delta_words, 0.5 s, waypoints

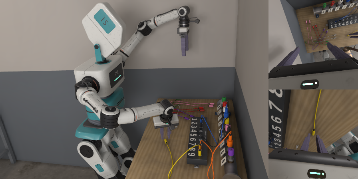R 90 812 1203, -3 92 39, -100 1 -8, 27. L 292 442 1616, 0 100 0, -31 0 -95, 128. Base. Camera 1659, -4 39 92, 99 11 0

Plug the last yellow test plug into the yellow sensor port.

R down 30 tipleft 1 L right 0
